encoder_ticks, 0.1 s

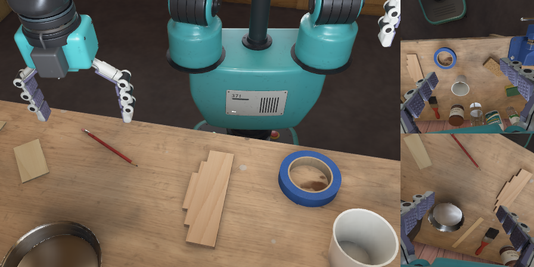R joints 15 14 90 0 90 -15, 529 -308 196, 0 0 -100, 0 100 0, 116. L joints 1 1 77 0 90 -1, 456 189 282, 0 0 -100, 0 100 0, 116. Torso joints 44. Camera 914 -105 602, -66 -5 -75, -5 100 -3
2215,2209,3072,2048,3072,1881,116,2065,2058,2920,2048,3072,2031,116,44

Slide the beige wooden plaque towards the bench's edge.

2215,2210,3035,2048,3072,1881,116,2065,2068,2881,2048,3072,2031,116,24
